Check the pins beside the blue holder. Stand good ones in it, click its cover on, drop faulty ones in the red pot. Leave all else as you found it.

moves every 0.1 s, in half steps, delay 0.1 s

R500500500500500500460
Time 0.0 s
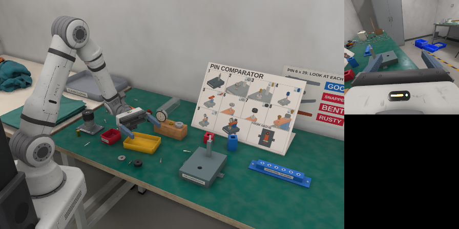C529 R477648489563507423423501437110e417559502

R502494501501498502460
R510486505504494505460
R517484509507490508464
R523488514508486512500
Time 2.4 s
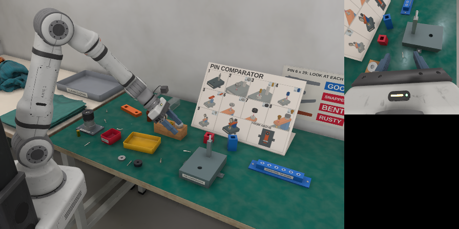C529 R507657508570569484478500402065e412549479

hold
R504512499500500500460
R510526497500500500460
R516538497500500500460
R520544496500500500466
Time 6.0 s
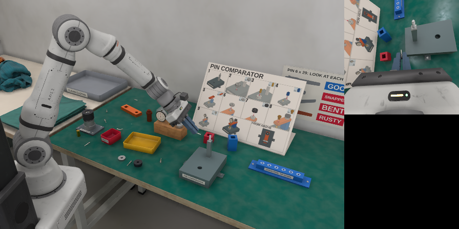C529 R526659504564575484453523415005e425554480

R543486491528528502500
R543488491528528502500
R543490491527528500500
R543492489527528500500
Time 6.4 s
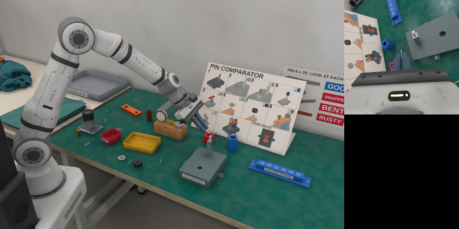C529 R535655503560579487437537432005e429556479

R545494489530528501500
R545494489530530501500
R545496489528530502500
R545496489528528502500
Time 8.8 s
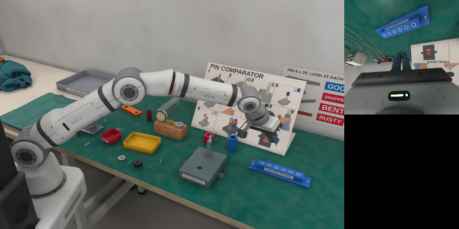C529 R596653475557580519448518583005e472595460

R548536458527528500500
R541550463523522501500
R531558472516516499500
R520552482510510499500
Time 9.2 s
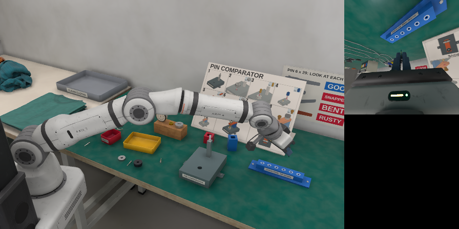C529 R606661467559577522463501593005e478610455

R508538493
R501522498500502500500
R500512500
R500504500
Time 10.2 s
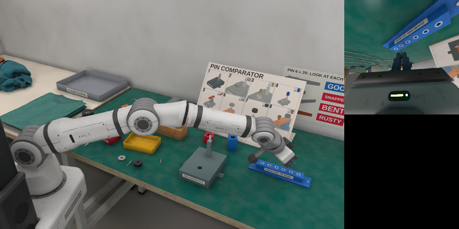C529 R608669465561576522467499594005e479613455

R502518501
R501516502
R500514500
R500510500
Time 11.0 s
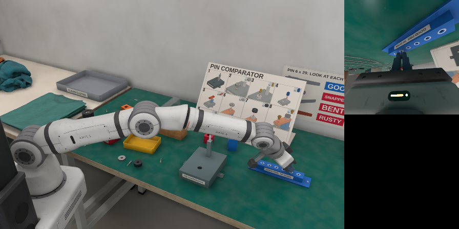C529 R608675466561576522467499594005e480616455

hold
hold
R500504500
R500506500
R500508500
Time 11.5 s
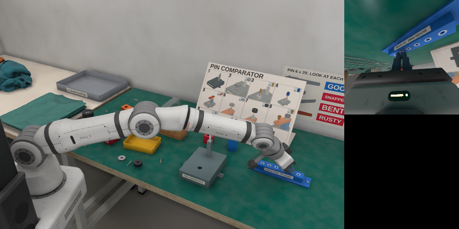C529 R608676466561576522467499594005e480616455

R500506500
hold
hold
hold
R500500500501500502510
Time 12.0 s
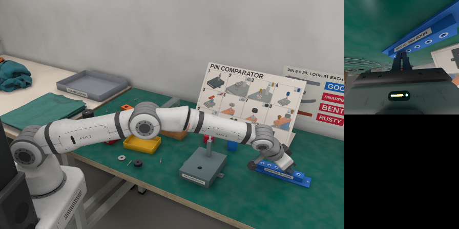C529 R608676466561576522467499594005e480616455

R500500500501500502508
hold
hold
hold
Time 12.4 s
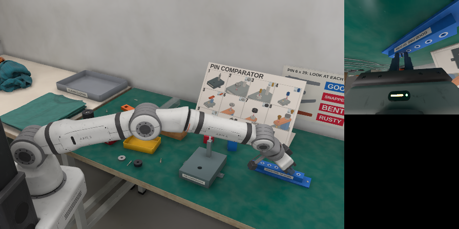C529 R608676466560577523467498594013e481617455

hold
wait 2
R500482500500500500512
R498462501
R494438502
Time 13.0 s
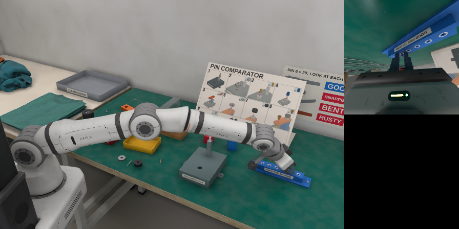C529 R608674466560577522467498594013e480616455

R484426503500496500500
R464416507499490498500
R441414512500482500500
R417424517500476500500
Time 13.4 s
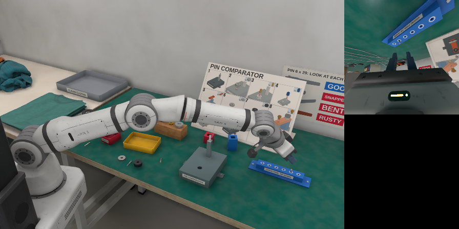C529 R603659467559576525462499593025e474599455

R401442519500472500500
R390458523500468500500
R384468525500466500500
R382482525501464502500
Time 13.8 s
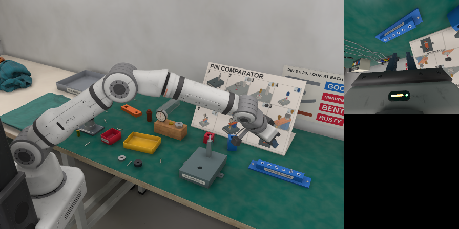C529 R582647471554576537444499583025e459577454

R380488526501464502500
R380496526501464502500
R380498526500464500500
R380502526500464500500
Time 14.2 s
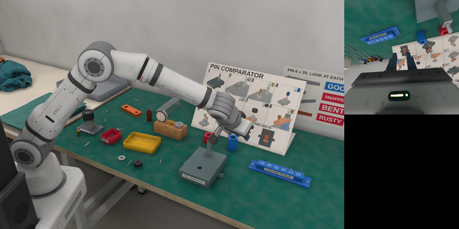C529 R558645476543576549425499567025e444563454

R380504524501464502500
R378508524499464502500
R378510526500464500500
R378516526500464500500
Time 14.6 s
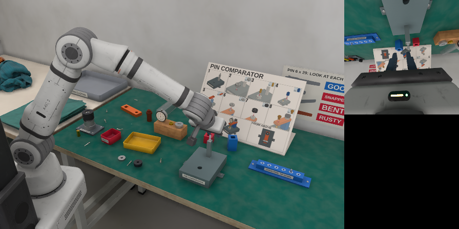C529 R533645481530576558411500546025e431555454

R382524523501464502500
R384532525499464502500
R388542523501466502500
R398558521500468500500
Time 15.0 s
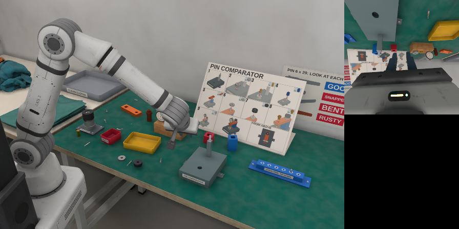C529 R508650486515576564403500523025e423551455

R413570518500472500500
R435576513499480502500
R459574508499486502500
R480558502
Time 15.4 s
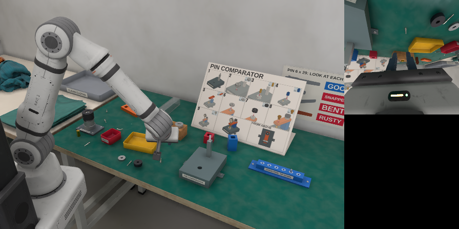C529 R492665489504576565400500506025e427553455

R492542500
R496524501500500500500
R498512501
R500504500
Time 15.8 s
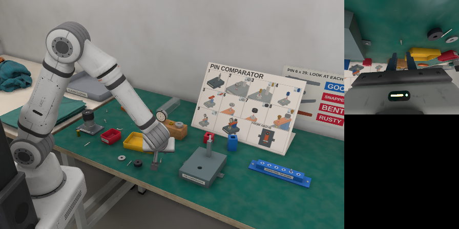C529 R490672490502575566400500504025e431555455

hold
hold
R500500500
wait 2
R500514500500500500495
R500528500
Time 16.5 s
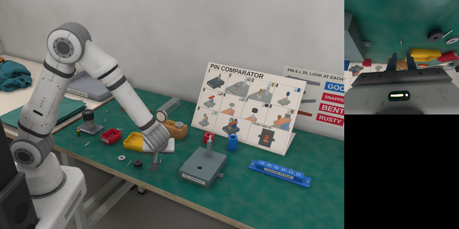C529 R490673490503576565400500504025e431555455

R500536500500502500500
R498536499
R498532499
R500524500
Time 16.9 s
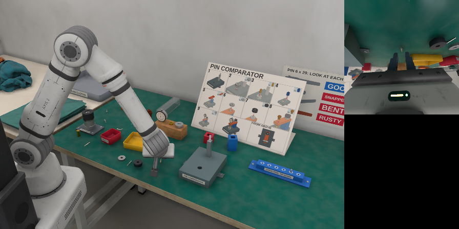C529 R489680490503576565400500505020e437558455

R500512500
R500504500
R500504500
hold
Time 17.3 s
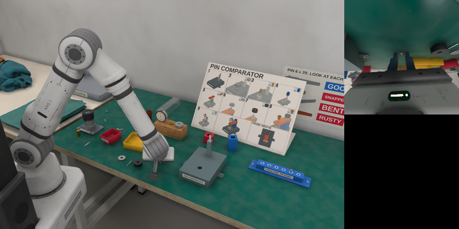C529 R489682490503575566400500505020e438559454

hold
R500502500500500500480
hold
hold
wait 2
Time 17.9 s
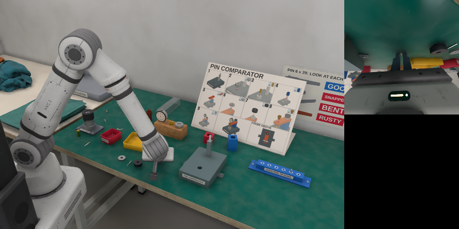C529 R489682489503575566400500505005e438559454

hold
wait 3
R500484500
R502464499498500499500
R510444493495496497500
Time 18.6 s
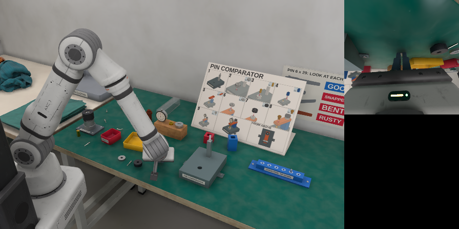C529 R489680489503575566400500505005e435557455

R520434482491492497500
R542434466481488493500
R558440455474482491500
R567452451469480488500
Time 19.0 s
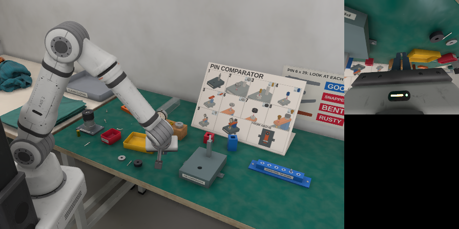C529 R495667485502581558400504498005e428553455

R569464452467478489500
R570472456467478487500
R573480459469478486500
R573482463469478486500
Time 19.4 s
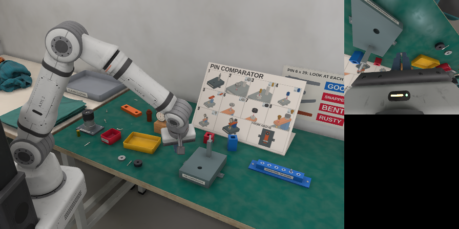C529 R510660475502592538402510480005e432555456

R572484468469478486500
R573488472467480487500
R574490476467480487500
R573490480469478488500
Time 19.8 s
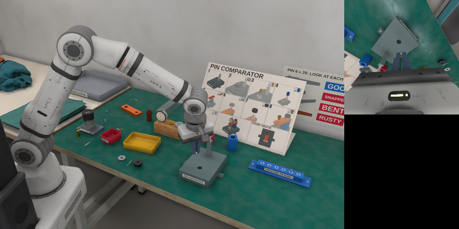C529 R525657468506598517408512463005e439559459

R574490484469478488500
R576492488469478486500
R577494491467478487500
R576494496467478487500
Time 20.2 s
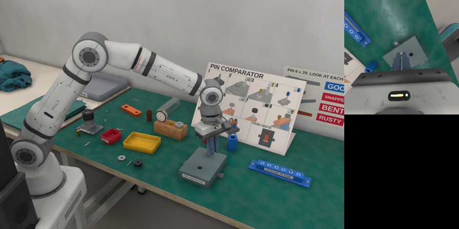C529 R541655465513599496416509446005e447565463

R577494500469478486500
R576496504469478486500
R577498506469478486500
R579500512469478486500
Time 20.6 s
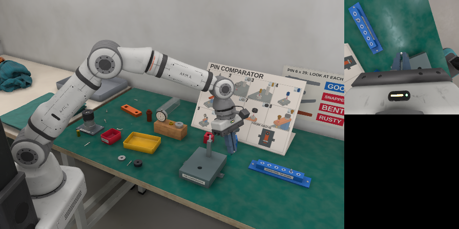C529 R557654465524594477427502432005e455573468

R578502516469478486500
R579506520467478487500
R580512524467478487500
R579520526469478486500
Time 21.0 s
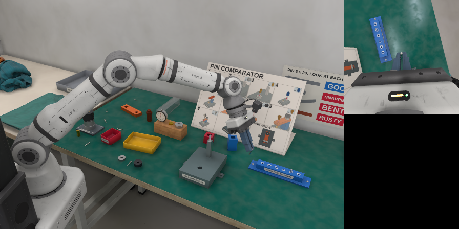C529 R574655468537584461438491422005e464585475

R576528529471478486500
R567538528474480489500
R554548526479484492500
R534546515488492493500
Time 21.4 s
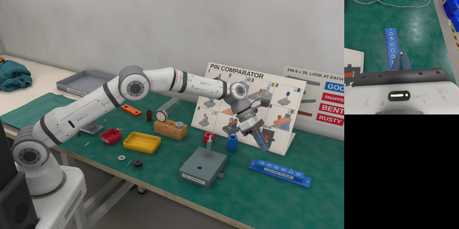C529 R588662474549572451449479417005e472600481

R517536507494496495500
R505520503
R501512502
hold
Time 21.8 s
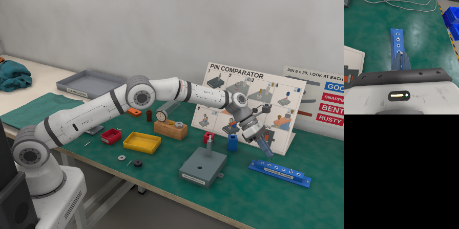C529 R592668476553568450451477416005e473605482

hold
R500500500
hold
hold
R500486500502500499500
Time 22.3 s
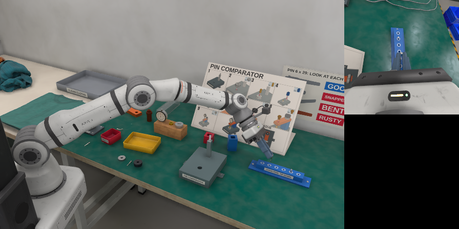C529 R592669476553569450451477416005e474605482

R500474500505500496500
R498472501512500492500
R498484501517500488500
R500498500519500488500
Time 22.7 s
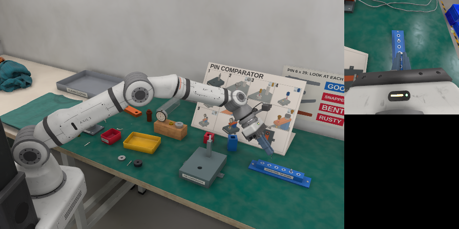C529 R592664476556569455450486415005e471599480

R500508500519500488500
R500518500516500491500
R500522500509500495500
R501518502504500499500
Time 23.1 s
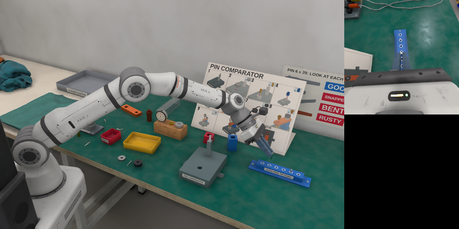C529 R592667476561570463449498414005e470596478

R500510500
R500504500
hold
hold
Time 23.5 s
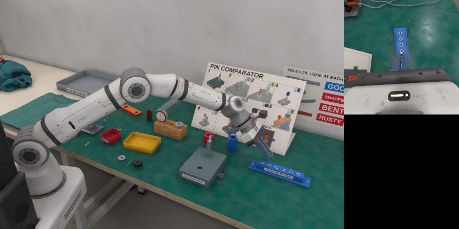C529 R592669476561570463449499414005e470596478

hold
hold
R507500494
R515502489
R521506487
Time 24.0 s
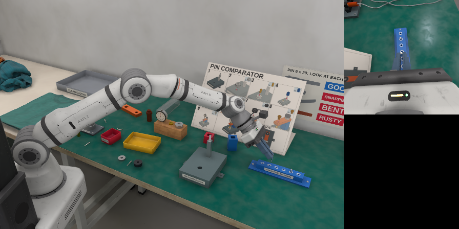C529 R593669475561570463449498414005e471598477

R521508487
R515510489
R510510493
R504512499
